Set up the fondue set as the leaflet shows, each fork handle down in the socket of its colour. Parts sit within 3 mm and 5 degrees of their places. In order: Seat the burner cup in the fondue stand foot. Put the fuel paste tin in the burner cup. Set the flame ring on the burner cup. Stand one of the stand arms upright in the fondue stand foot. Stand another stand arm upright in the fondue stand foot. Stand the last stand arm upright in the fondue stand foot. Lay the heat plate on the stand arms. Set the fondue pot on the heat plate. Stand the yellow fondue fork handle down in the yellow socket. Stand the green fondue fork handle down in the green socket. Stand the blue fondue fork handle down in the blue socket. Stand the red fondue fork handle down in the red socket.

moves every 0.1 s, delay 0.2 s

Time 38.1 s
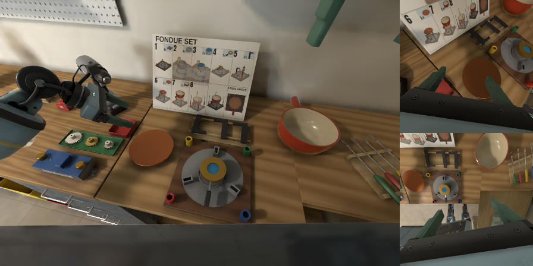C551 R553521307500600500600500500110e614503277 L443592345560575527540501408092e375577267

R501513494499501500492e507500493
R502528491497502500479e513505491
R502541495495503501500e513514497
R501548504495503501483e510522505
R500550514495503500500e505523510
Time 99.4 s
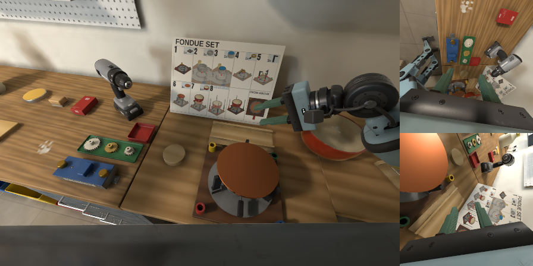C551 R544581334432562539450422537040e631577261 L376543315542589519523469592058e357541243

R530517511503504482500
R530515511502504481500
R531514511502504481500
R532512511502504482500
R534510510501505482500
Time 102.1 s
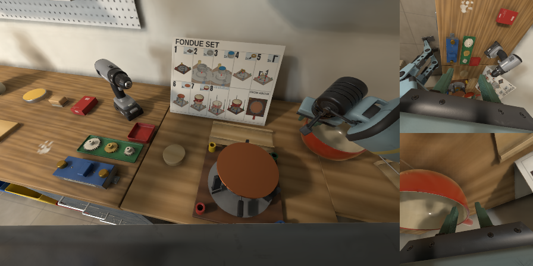C551 R601606352528585545417499555040e631570266 L376543315542589519523469592058e357541243

R504510506
R503506503
R501502501
hold
R500499500500500500460
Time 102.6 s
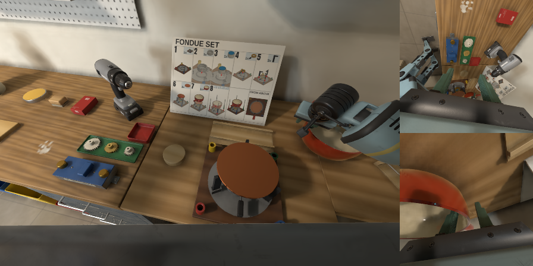C551 R603612355528585545417499555040e630572266 L376543315542589519523469592058e357541243

hold
R500500500
hold
hold
hold
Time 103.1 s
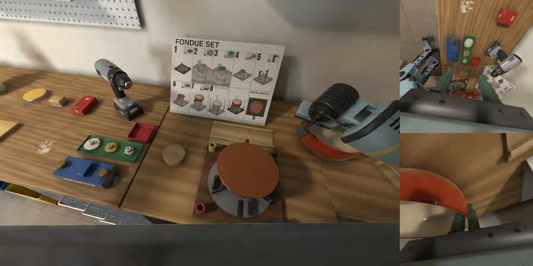C551 R604612355529585544417500555008e630572266 L376543315542589519523469592058e357541243

R499501501502500503500
hold
hold
R499489500501497501500
R498477500499494499500
R497470500500489498500
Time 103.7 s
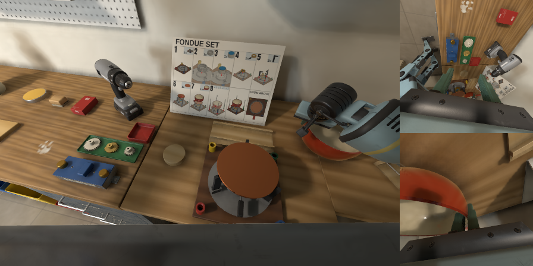C551 R603611354530585543416502554007e629572267 L376544315542589519523469592058e357541243

R498470497500484495500
R495470493500482495500
R494473491500482496500
R492477490500482496500e509485491
R491480489500482496500e509486490
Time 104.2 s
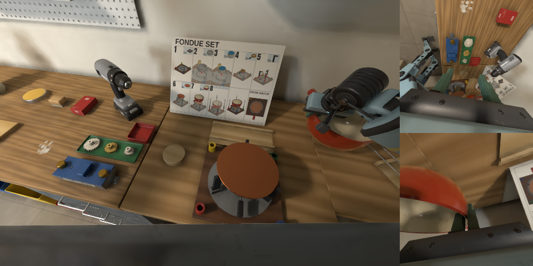C551 R601598353517585550405502530007e634566263 L376543315542589519523469592058e357541243

R490480488500482496500e508488491
R489481486500482496500e507490491
R488481486501482496500e506489491
R489482486502482496500
R488484485502482496500
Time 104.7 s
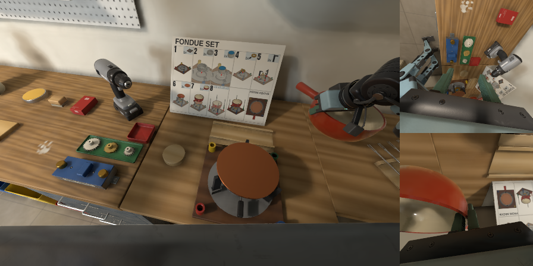C551 R595589346499585553400503494007e639559257 L376543315542589519523469592058e357541243

R488485484501483496500
R488484484502483497500
R488485484502482497500
R487486483502482496500
R487486483503482497500
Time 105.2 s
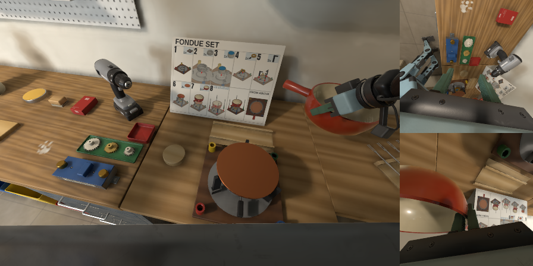C551 R588581338481584551408504460007e642554250 L376543315542589519523469592058e357541243

R488486483503482497500
R487487482503482497500
R487487482503482497500
R487487483503482498500
R487488483503483498500
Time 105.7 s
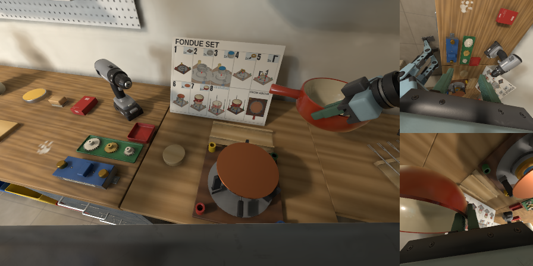C551 R580576329465584542429505430007e644551247 L376543315542589519523469592058e357541243

R487488482504483498500
R487488481504482499500
R487489482504482499500
R487490482503482499500
R487490482504482499500
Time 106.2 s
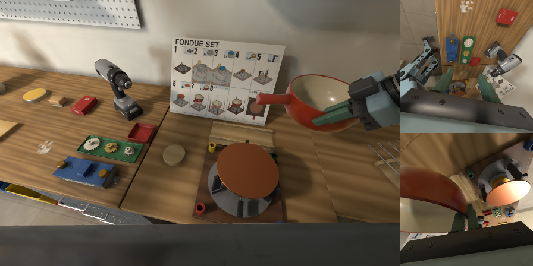C551 R573571319453584528458506410007e644550246 L376543315542589519523469592058e357541243

R487490481504483499500
R487491481504483500500
R487491481504482501500
R487492481504482500500e499499504
R487492481503482500500e498499507
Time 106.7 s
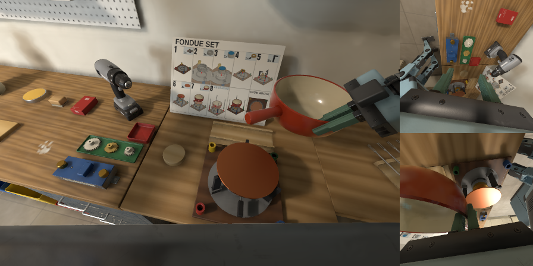C551 R565568308447584511492508401007e643552250 L376543315542589519523469592058e357541243

R487493481503482501500
R487494481504482501500
R487494481504482502500
R487496481503482502500
R487498481503482502500
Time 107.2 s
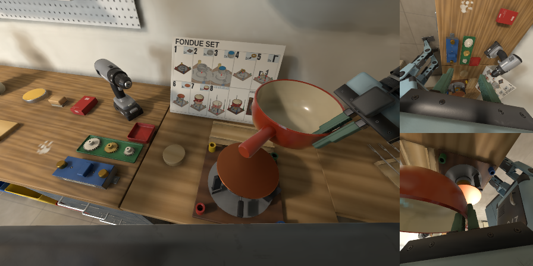C551 R558565297447584492528509404007e640553256 L376543315542589519523469592058e357541243

R487500481503482502500
R487501482503483502500
R489504484503483502500
R490507485503482503500
R493511488502483503500
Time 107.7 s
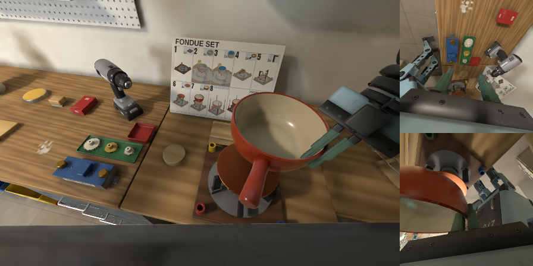C551 R551567286453584475559509420007e636557264 L376543315542589519523469592058e357541243

R495511492502485504500
R497508496502489504500
R498505498502494503500
R499501499502497503500
Re503498496
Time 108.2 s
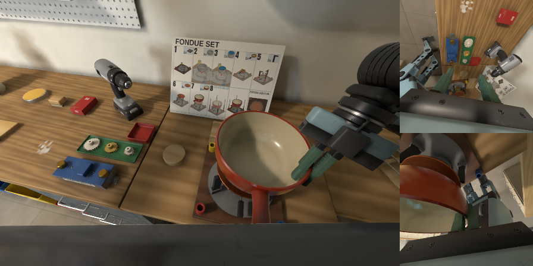C551 R548574281460584463579511440007e631562269 L376543315542589519523469592058e357541243

hold
hold
R499497501502500504500
R499497501502500505500
hold
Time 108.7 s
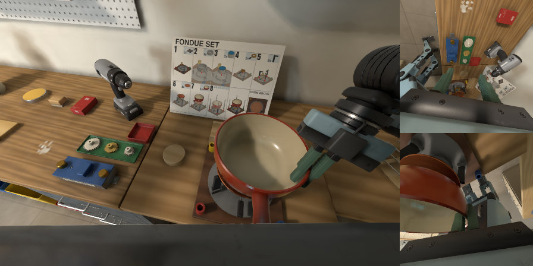C551 R548574281461584463580511441007e631562270 L376543315542589519523469592058e357541243

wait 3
R499496500
hold
hold
R499496501
hold
R499497501
R498498502500501502500
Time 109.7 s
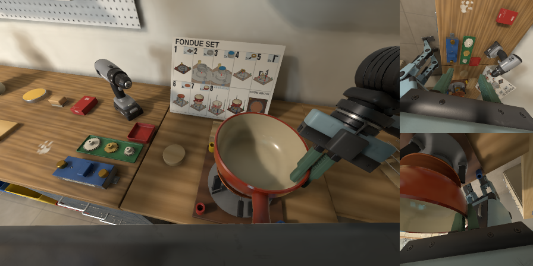C551 R548574281460584463580513441007e631563269 L376543315542589519523469592058e357541243

R498500504499502500500
R498502504499502501500
R499504502500501502500
R499505501
R500505500
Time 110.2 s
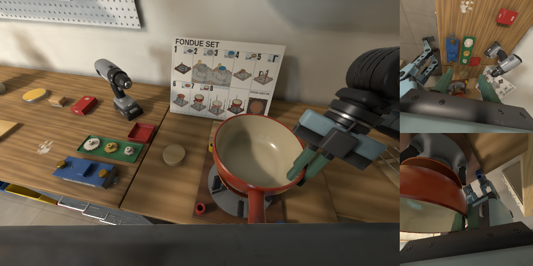C551 R547576282461584462579509439007e630563270 L376543315542589519523469592058e357541243

R499505500
R499505501
R500502501500501501500
R500499500499501500500
R500498500
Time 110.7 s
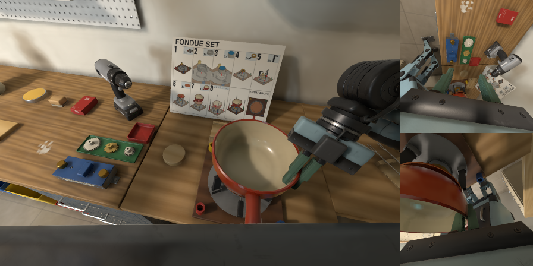C551 R547581282462584461579508439007e630565269 L376543315542589519523469592058e357541243

hold
hold
R500501500498500498519
hold
R500500500499500499500
hold
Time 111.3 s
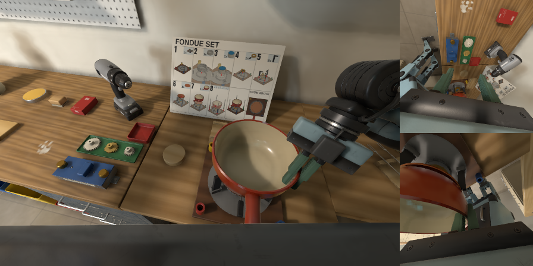C551 R547581282463584460579506439007e630566270 L376543315542589519523469592058e357541243

hold
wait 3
R501501499
hold
hold
hold
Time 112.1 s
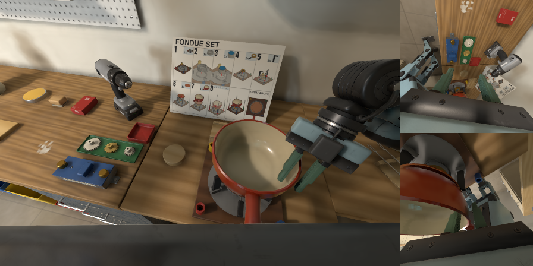C551 R547581282464584460579504439026e630566270 L376543315542589519523469592058e357541243

R504490505
R508480509
R510476512
R512476514501501500500e503482502
R517479518502507499500e508479495
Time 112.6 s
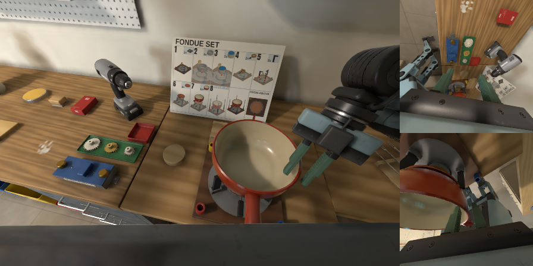C551 R550576285464584460579504438026e630564271 L376543315542589519523469592058e357541243

R522484523502513498500e511484490
R524490525502516498500
R525493526503517497503
R526495526503517497500
R527496525502518497500
